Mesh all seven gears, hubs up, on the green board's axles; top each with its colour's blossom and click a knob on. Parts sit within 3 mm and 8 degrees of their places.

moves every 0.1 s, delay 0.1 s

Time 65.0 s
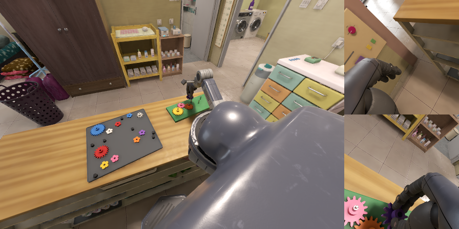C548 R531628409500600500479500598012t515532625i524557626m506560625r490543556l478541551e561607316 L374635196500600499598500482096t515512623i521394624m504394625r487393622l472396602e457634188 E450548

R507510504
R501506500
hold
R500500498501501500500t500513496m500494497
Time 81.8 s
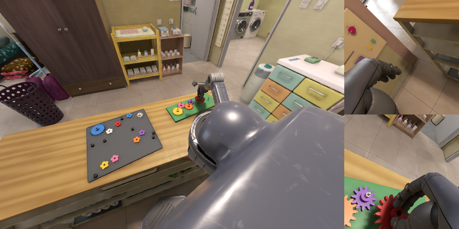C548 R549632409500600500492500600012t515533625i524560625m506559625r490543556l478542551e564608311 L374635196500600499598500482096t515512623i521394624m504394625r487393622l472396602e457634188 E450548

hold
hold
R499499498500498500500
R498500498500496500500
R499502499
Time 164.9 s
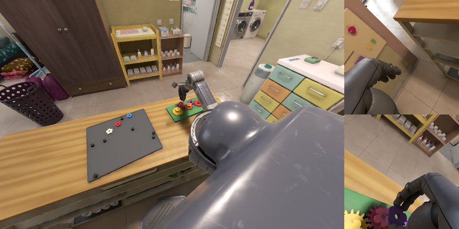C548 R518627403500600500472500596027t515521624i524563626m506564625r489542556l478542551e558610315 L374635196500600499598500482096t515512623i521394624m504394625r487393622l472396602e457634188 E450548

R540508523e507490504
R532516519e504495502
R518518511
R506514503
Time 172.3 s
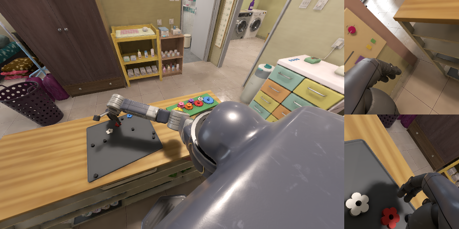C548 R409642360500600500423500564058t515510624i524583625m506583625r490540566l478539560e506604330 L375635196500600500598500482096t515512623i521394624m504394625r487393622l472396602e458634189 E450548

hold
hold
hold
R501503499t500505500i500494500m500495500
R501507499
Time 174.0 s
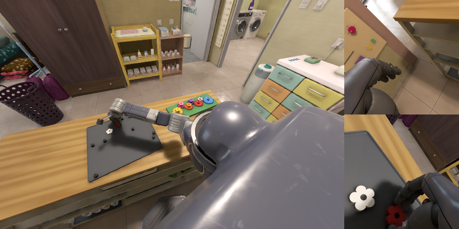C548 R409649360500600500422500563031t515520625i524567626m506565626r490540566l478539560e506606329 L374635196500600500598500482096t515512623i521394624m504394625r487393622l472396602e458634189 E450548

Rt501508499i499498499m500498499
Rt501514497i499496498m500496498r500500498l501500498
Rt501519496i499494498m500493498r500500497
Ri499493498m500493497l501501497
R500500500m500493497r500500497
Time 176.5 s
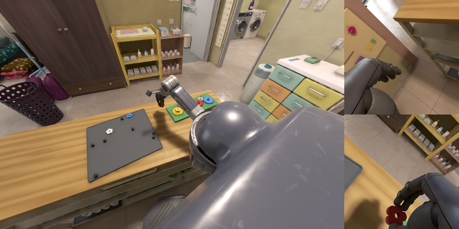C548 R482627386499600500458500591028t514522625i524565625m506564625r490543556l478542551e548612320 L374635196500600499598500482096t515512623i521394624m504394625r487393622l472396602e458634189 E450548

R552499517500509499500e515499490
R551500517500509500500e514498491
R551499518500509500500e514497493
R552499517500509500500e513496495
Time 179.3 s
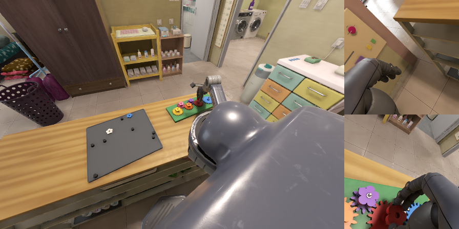C548 R548636410500600500498500600027t515522625i524565625m506564625r490543556l478542551e563610311 L374635196500600499598500482096t515512623i521394624m504394625r487393622l472396602e457634189 E450548

R501504499
R500504499
R500504499
R500504499
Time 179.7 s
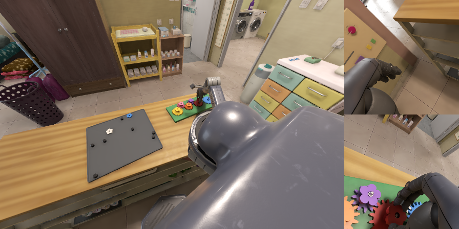C548 R548638410500600500498500600027t515522625i524565625m506564625r490543556l478542551e562611310 L374635196500600499598500482096t515512623i521394624m504394625r487393622l472396602e457634189 E450548

R500503499
R500504499
R500504499
R500503499
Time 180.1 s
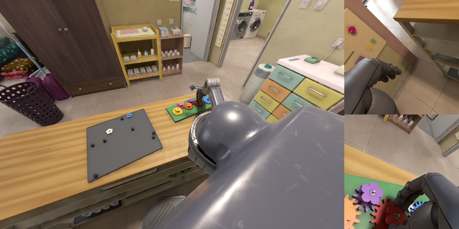C548 R548640410500600500498500600027t515522625i524565625m506564625r490543556l478542551e562611310 L374635196500600499598500482096t515512623i521394624m504394625r487393622l472396602e457634189 E450548

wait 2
R501500499t501508499i499496499m500496499
Rt500499500i500499500m500499500
Rt500498500i500502500m500501500
Rt500498500i500503500m500503500
R500499498t500497500i500504500m500504500
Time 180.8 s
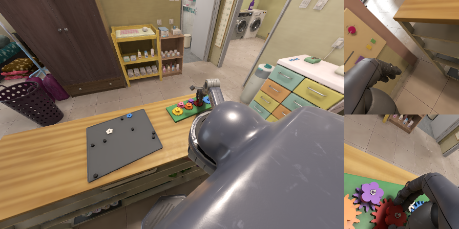C548 R549641410500600500498500600031t515520625i524566626m506565625r490543556l478542551e561611310 L374635196500600499598500482096t515512623i521394624m504394625r487393622l472396602e457634189 E450548

Rt500497500i500507500m500508500r500499502l500500502
Rt500498500i500505500m500506500r501497503l500499504
R500492499t500492500i499511500m500512500r500499505l500499503
R499484498i499511500m500511500r500499503l501498505
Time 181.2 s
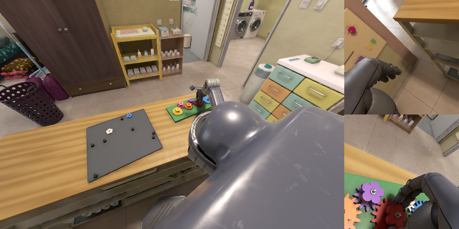C548 R548640409500600500498500600041t515517625i524573626m506573625r490541558l478541554e561612310 L374635196500600499598500482096t515512623i521394624m504394625r487393622l472396602e457634189 E450548

R494472496500499500500r500499506
R485465493i500504500r500499505l501500502e506490508
R470473487500497500500r500500504l500500502e501496504
R458487480500496500500r500500502e494505500
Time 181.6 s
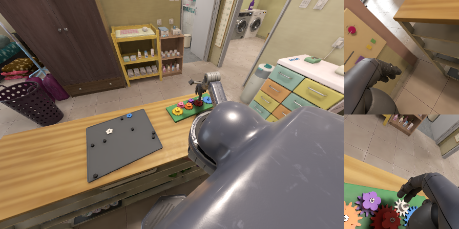C548 R544628408500600500497500600058t515510625i524583626m506583625r490540564l478540558e563609312 L374635196500600499598500482096t515512623i521394624m504394625r487393622l472396602e457634188 E450548

R451495478500495500500t500501500e490509498
R450498477500495500500l501500501e488509499
R450499477500495500500e487508501
R451499477500495500500e487507503
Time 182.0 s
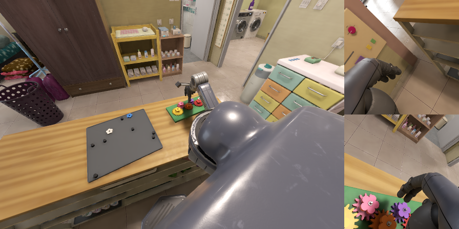C548 R523627398500600501489499599058t515510625i524583626m506583625r490540566l479539559e559612312 L374635196500600499598500482096t515512623i521394624m504394625r487393622l472396602e457634189 E450548

R450499478499495500500e486505505
R450499478499496501500e484503507
R450500478500496501500e484503508
R451500478500495500500e483502510
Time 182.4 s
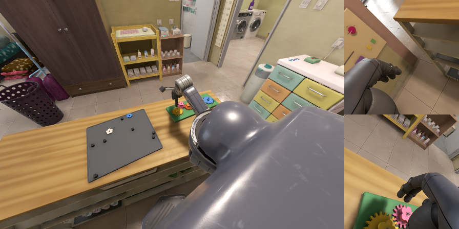C548 R501627389500600500483500599058t515511625i524583626m506583625r490540566l479539559e553614314 L374635196500600499598500482096t515512623i521394624m504394625r487393622l472396602e458634189 E450548

R451499478500495500500e481500512
R450499478500495500500e480498513
R450499478500495500500e478497514
R451499478500496500500e476496514
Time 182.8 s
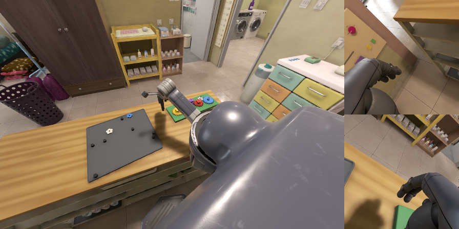C548 R481627381500600500476500597058t515511625i524583626m506583625r490540566l479539559e545614318 L374635196500600499598500482096t515512623i521394624m504394625r487393622l472396602e458634189 E450548

R451500477500496500500e474495514
R451499478500495501500e472494514
R451499478500495501500e470493514
R451499478500495500500e467492513
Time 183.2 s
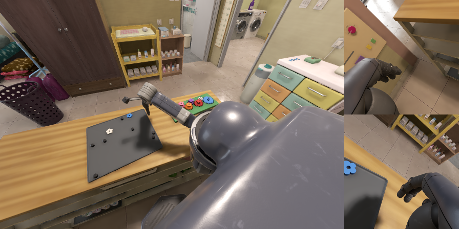C548 R457627370500600500469500595058t515511625i524583626m506583625r490540566l479539559e534612325 L374635196500600499598500482096t515512623i521394624m504394625r487393622l472396602e458634189 E450548

R451499478500495500500e465490511
R450499478500495501500e464489508
R451499478500496501500e463489506
R451499478500496501500e462488504
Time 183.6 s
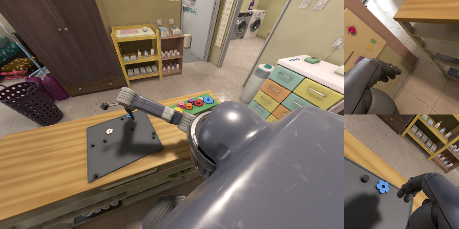C548 R435627361500600500462500593057t515511625i524583626m506583625r490540566l479539559e519608330 L375635196500600499598500482096t515512623i521394624m504394625r487393622l472396602e458634189 E450548

R451499478500495500500e461487502
R451500478500495500500e460487498
R452503478500495501500e462488495
R455509480500495501500e466490492
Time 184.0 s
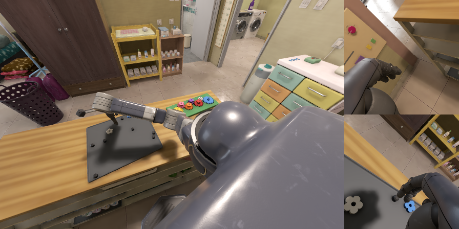C548 R413627351501600500456501590057t515511625i524583626m506583625r490540566l479539559e501602330 L375635196500600499598500482096t515512623i521394624m504394625r487393622l472396602e458634189 E450548

R467522485e477498489
R481533491e489506489
R493531496501499501500
R499520499
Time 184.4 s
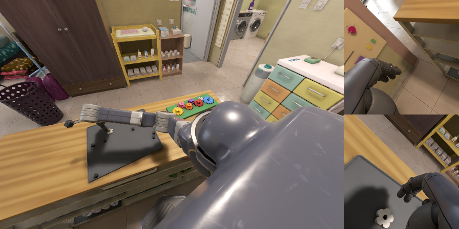C548 R400638346501600500453500588057t515511625i524583626m506583625r490540566l479539559e491601326 L375635196500600500598500482096t515512623i521394624m504394625r487393622l472396602e458634189 E450548

R502509500
hold
hold
hold
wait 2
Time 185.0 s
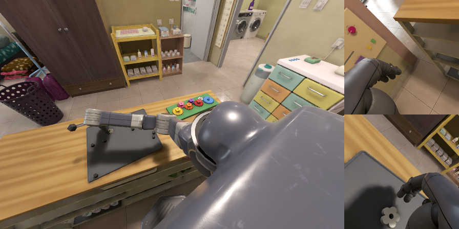C548 R400641346500600500452499588057t515511625i524583626m506583625r490540566l479539559e491603325 L375635196500600500598500482096t515512623i521394624m504394625r487393622l472396602e458634189 E450548

R502500501
hold
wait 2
R501503499t500504500i500496500m500495500
R501506499
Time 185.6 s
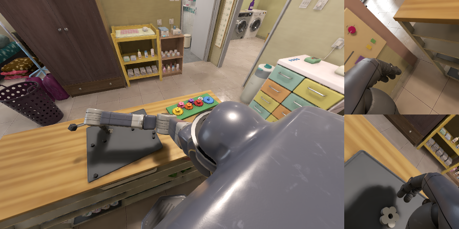C548 R400642346500600500452499588057t515511625i524583626m506583625r490540566l479539559e492603325 L375635196500600500598500482096t515512623i521394624m504394625r487393622l472396602e458634189 E450548

R501511500i500496500m500495500
R501514500t500504500i500495500m500495500
R500513500500500500500i500495500m500495500
R501509500t500504500i500494500m500495500
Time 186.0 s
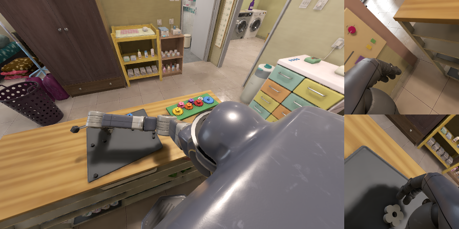C548 R400646346500600500452500588048t515515625i524578626m506577626r490540566l479539559e492605324 L375635196500600500598500482096t515512623i521394624m504394625r487393622l472396602e458634189 E450548

R501504499t500505500i500494500m500495500
Ri500494500m500495500
Rt500506500i500494500m500494500
Rt500507500i500494500m500494500
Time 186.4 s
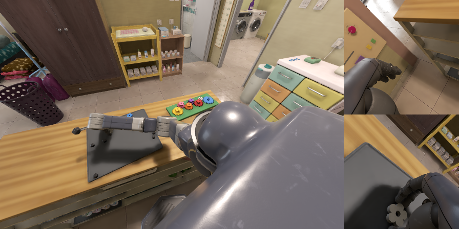C548 R400648346500600500452500588038t515518625i524571626m506571626r490540566l479539559e492605323 L375635196500600500598500482096t515512623i521394624m504394625r487393622l472396602e458634189 E450548

Ri500493500m500494500
Rt501509499i500493499m500494499
Rt501506499i500498499m500499499
Rt501512498i499497499m500498499r500500499l500500499
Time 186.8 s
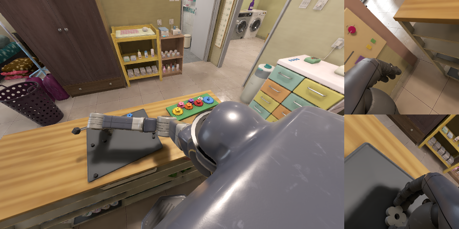C548 R400648346500600500452500588030t514519625i524564626m506564626r490540566l479539559e492605324 L375635196500600500598500482096t515512623i521394624m504394625r487393622l472396602e458634189 E450548

Rt502518496i499495498m500496498r500500497l500500497
Rt502521495i499493498m500493497
Rr500500497
Rt502518496r500500497l501501498
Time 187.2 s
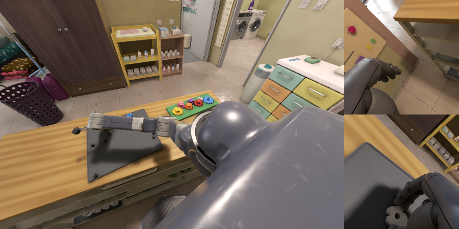C548 R400648346500600500452500588029t514521625i524564625m506564625r490540564l479540558e492605324 L375635196500600500598500482096t515512623i521394624m504394625r487393622l472396602e458634189 E450548

R501500501i498492498l501501498
R501494501r500500497l501501498
R501485501r500500497l500500498
R501470500
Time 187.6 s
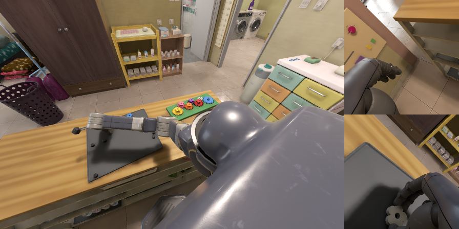C548 R400648346500600500452500588028t514522625i524564626m507564625r490540561l479540555e492605323 L375635196500600500598500482096t515512623i521394624m504394625r487393622l472396602e458634189 E450548

R504458501r500501497l500500498e497485511
R515456506e505486514
R527463512500501500500e516493514
R539478519500502500500r500501499l500501499e527503511
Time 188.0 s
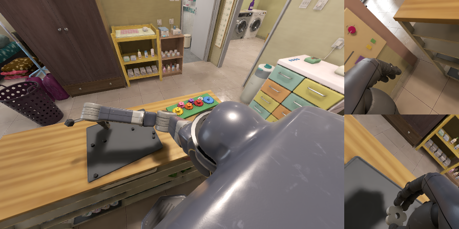C548 R403632347500600501452499588028t515522625i524564626m507565625r490541557l479541552e493600328 L375635196500600500598500482096t515512623i521394624m504394625r487393622l472396602e458634189 E450548

R547492523500502500500e536510507
R550499524499502500500e540513504
R550500523r499502499e540512501
R549500523500502499500e538511498
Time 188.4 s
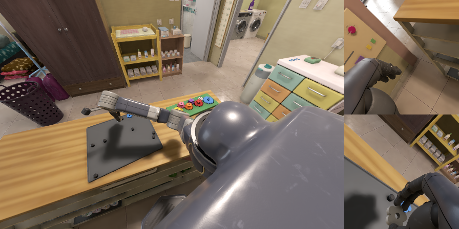C548 R421627357499600500455500589028t514522625i524564626m507565625r490541556l478541551e508604331 L375635195500600500598500482096t515512623i521394624m504394625r487393622l472396602e458634189 E450548

R549500523e537510496
R549500524500502500500e536509494
R549499524500502500500e535508492
R549499523500502500500e532506490
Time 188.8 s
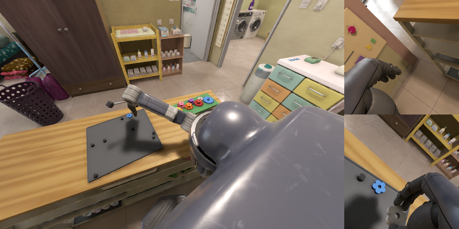C548 R443627367500600500457500590028t514522625i524564626m507565625r490543556l478542551e525609329 L375635196500600500598500482096t515512623i521394624m504394625r487393622l472396602e458634188 E450548

R550499523500502499500e530506489
R549500523500502499500e528505489
R549500523500502500500e526503489
R549499523500502500500e525502489
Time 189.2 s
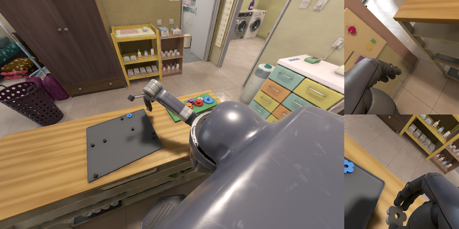C548 R464627378500600500460500591028t515522625i524564626m507565625r490543556l478542551e538612324 L374635196500600500598500482096t515512623i521394624m504394625r487393622l472396602e458634189 E450548

R549499524500502500500e522500490
R549500523500502500500e520499491
R549499523500502500500e519498492
R550499523500503499500e517496494
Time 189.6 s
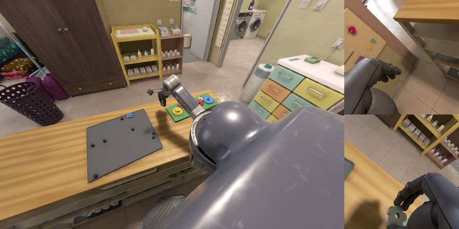C548 R485627388500600500462500593028t515522625i524564626m507565625r490543556l478542551e548612319 L374635196500600499598500482096t515512623i521394624m504394625r487393622l472396602e458634189 E450548

R549499523e516495495
R549499523501502500500e515494496
R549499523501502500500e515492498
R549499523500502500500
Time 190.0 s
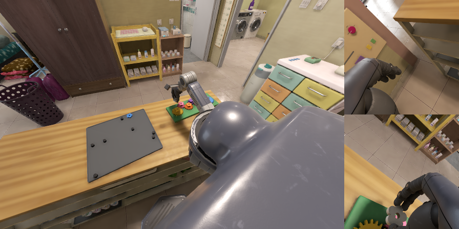C548 R507627399500600500465500594028t515522625i524564626m507565625r490543556l478542551e556610317 L374635196500600499598500482096t515512623i521394624m504394625r487393622l472396602e458634189 E450548

R548499523500502500500
R549499523501502500500
R549499523501502500500
R549499522500502500500e510483508
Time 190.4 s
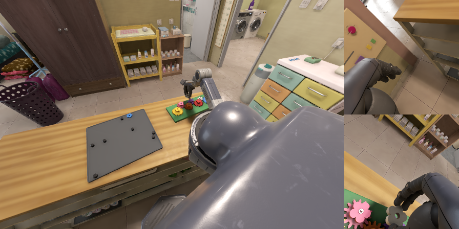C548 R528627410500600500468500595028t515522625i524564626m507565625r490543556l478542551e561606318 L374635196500600499598500482096t515512623i521394624m504394625r487393622l472396602e457634189 E450548

R547500522500502500500e509481509
R543507520501502500500e505485509
R535515516501502499500
R520517509
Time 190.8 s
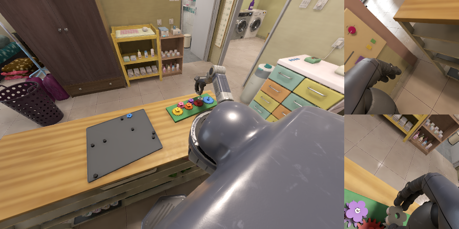C548 R549629420499600500471500596028t515522625i524564626m507565625r490543556l478542551e564599321 L374635196500600499598500482096t515512623i521394624m504394625r487393622l472396602e457634189 E450548

R506515502
R500508498500500500500
R500502498t501517497m499493498
hold
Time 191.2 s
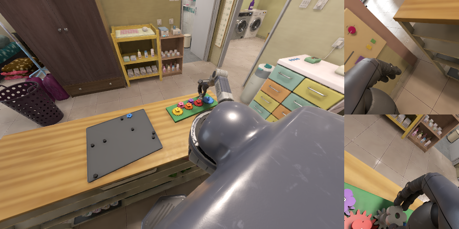C548 R554635422500600500472500596028t515522625i524564626m507565625r490543556l478542551e563598322 L374635196500600499598500482096t515512623i521394624m504394625r487393622l472396602e457634189 E450548

hold
hold
hold
R499498498
hold
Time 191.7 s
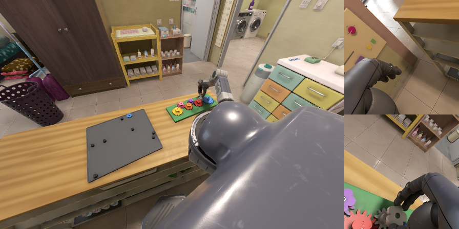C548 R554635422500600500472500596028t514522625i524565626m506565625r490543556l478542551e563599322 L374635196500600499598500482096t515512623i521394624m504394625r487393622l472396602e457634189 E450548

hold
R500499498
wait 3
R499500498
R499502498
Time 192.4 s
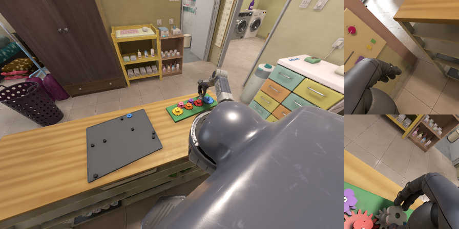C548 R554635422500600500472500596028t514522625i524565626m506565625r490543556l478542551e563599322 L374635196500600499598500482096t515512623i521394624m504394625r487393622l472396602e457634189 E450548

R499503499
R500503499t500516496
R500504499
R500504499
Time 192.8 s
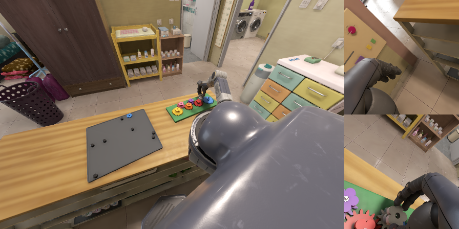C548 R553637422500600500472500596028t514522625i524565626m506565625r490543556l478542551e563599322 L374635196500600499598500482096t515512623i521394624m504394625r487393622l472396602e457634189 E450548

R500504499
R500504498
R500504498
R500506498
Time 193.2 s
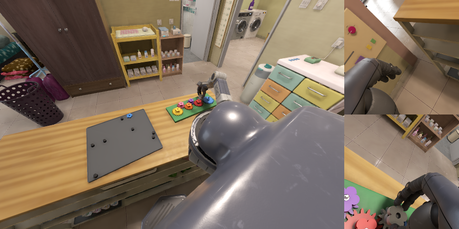C548 R553638422500600500472500596027t513522624i524565626m506565626r490543556l478542551e562600322 L374635196500600499598500482096t515512623i521394624m504394625r487393622l472396602e457634189 E450548

R500499499500500500500
hold
hold
Rt503516497i499491497m500492497
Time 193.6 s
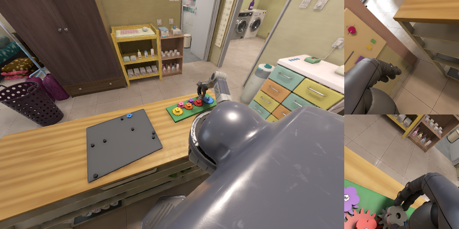C548 R553638422500600500472500596027t512522624i524564626m506565626r490543556l478542551e562600321 L374635196500600499598500482096t515512623i521394624m504394625r487393622l472396602e457634189 E450548

hold
hold
hold
R500500498
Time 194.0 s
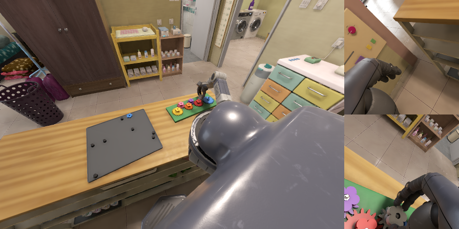C548 R553638422500600500472500596027t513522625i524564625m506564625r490543556l478542551e562600321 L374635196500600499598500482096t515512623i521394624m504394625r487393622l472396602e457634189 E450548

hold
hold
R499499498
R499501498
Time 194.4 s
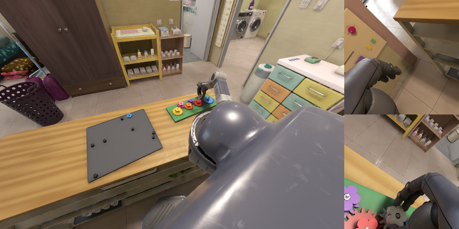C548 R553639422500600500472500596027t513522625i524564625m506564625r490543556l478542551e562601321 L374635196500600499598500482096t515512623i521394624m504394625r487393622l472396602e457634189 E450548

R500503499
R500504499
R500504499
hold
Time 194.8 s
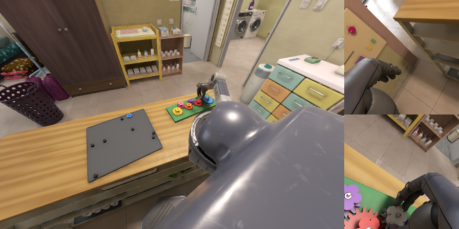C548 R553641422500600500472500596027t513522625i524564625m506564625r490543556l478542551e562601321 L374635196500600499598500482096t515512623i521394624m504394625r487393622l472396602e457634189 E450548

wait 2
Rt502510499i499495499m500496499
Rt500502500i500499500m500499500
Rt500499500i500501500m500501500
R501500498t500498500i500503500m500503500
Rt500497500i500504500m500504500
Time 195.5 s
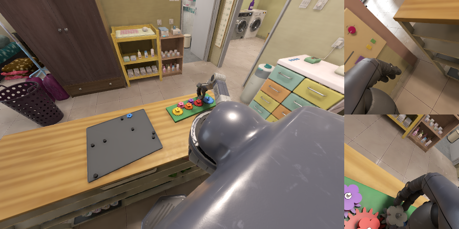C548 R553641422500600500472500596030t513520625i524565625m506565625r490543556l478542551e562601321 L374635196500600499598500482096t515512623i521394624m504394625r487393622l472396602e457634189 E450548

Rt501496500i500507500m500507500r500499501l500499501
R500497499t501498500r500499502l500499503
R500492499t501498500i500507500m500507500r500498506
R499484499t501500500r500500505
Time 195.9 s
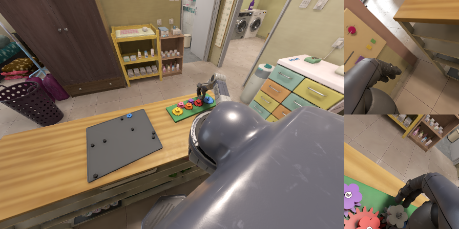C548 R553641422500600500472500596040t514517625i524572625m506572625r490542557l478541553e562601321 L374635196500600499598500482096t515512623i521394624m504394625r487393622l472396602e457634189 E450548

R494472497m501503500r500499503l501498503
R485465494500501500500t501501500r500500502l501498503
R470473489500502500500r500500502l501499503
R456485484500503500500r500500502e496508496
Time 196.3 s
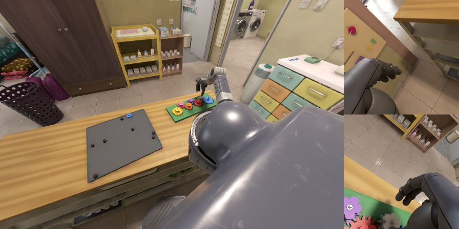C548 R549629420500600500473500596044t515517625i524575625m506576625r490541562l479539557e563599322 L374635196500600499598500482096t515512623i521394624m504394625r487393622l472396602e457634189 E450548

R449495482500503500500r500500502l500500502
R449498482500503501500r500500502
R449499482499503501500l500500502
R449499482500503500500r500499501
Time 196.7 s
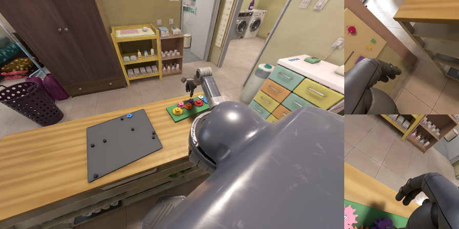C548 R527627413500600500477500597043t515517625i524575625m507576625r490541565l478539559e559604320 L374635196500600499598500482096t515512623i521394624m504394625r487393622l472396602e458634189 E450548

R448499482500503500500r500499501e485506504
R448499482500503500500e484504507
R449499482500503500500e482503509
R449500482500503500500e479502510
